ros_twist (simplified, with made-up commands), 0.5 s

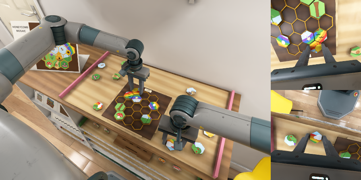R 400 -226 27, 0 0 -100, -9 100 0, 56. L 587 47 35, 1 0 -100, 0 100 0, 45. Base. Camera 120 -238 674, 55 35 -76, 49 -87 -4

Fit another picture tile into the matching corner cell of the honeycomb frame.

right_twist: {linear: {x: 0.001, y: 0.000, z: 0.004}, angular: {x: 0.00, y: 0.00, z: 0.00}}
right_gripper: {position: 0.035}
left_twist: {linear: {x: 0.000, y: 0.000, z: 0.004}, angular: {x: 0.01, y: 0.01, z: 0.01}}
left_gripper: {position: 0.056}
cmd_vel: {linear: {x: 0.000, y: 0.000}, angular: {z: 0.000}}
